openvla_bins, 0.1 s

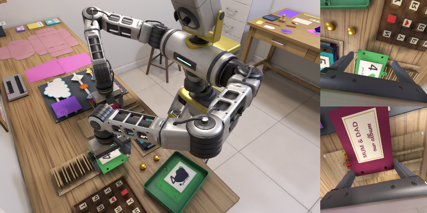R -225 22 958, 0 73 68, 81 -40 43, 100. L -164 185 742, 0 74 68, -81 40 -43, 110. Base. Camera 697, 0 -73 -68

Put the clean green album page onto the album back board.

128 128 128 128 128 128 185 128 132 132 128 128 128 255 128 128 128
